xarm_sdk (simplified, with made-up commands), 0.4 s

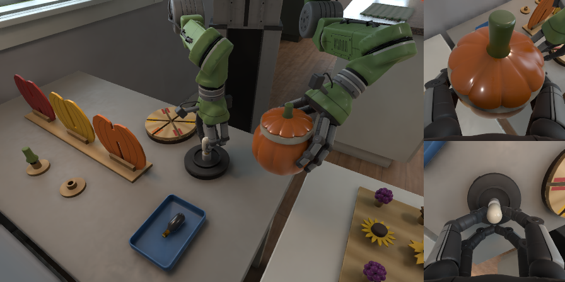R 417 -83 78, -1 0 -100, -87 -49 0, 18, tips 19 -17 146, 18 18 146, -18 6 142, -18 -5 142. L 510 89 172, 29 -63 -72, -90 -43 0, 121, tips 19 69 148, 18 -68 147, -18 -67 147, -18 68 147. Base. Camera 923 -36 528, -75 -7 -66, -9 100 0
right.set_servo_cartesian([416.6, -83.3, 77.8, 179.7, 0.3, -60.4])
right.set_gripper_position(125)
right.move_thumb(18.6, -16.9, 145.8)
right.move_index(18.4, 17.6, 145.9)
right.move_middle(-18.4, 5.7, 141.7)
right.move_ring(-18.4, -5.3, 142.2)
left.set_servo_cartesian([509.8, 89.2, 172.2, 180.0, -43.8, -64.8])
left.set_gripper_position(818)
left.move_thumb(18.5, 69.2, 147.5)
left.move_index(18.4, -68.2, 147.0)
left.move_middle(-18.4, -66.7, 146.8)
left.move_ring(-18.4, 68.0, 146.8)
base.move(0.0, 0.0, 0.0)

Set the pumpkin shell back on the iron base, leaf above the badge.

right.set_servo_cartesian([431.6, -82.5, 78.0, 179.8, -0.2, -112.7])
right.set_gripper_position(24)
right.move_thumb(18.5, 0.1, 138.7)
right.move_index(18.4, -7.5, 134.8)
right.move_middle(-18.4, -5.6, 135.7)
right.move_ring(-18.4, 7.1, 136.1)
left.set_servo_cartesian([509.7, 89.6, 174.0, 180.0, -43.9, -64.8])
left.set_gripper_position(717)
left.move_thumb(16.4, 50.5, 151.2)
left.move_index(22.4, -21.2, 149.0)
left.move_middle(-14.4, -29.7, 149.8)
left.move_ring(-16.4, 18.0, 147.8)
base.move(0.1, 0.1, 0.0)
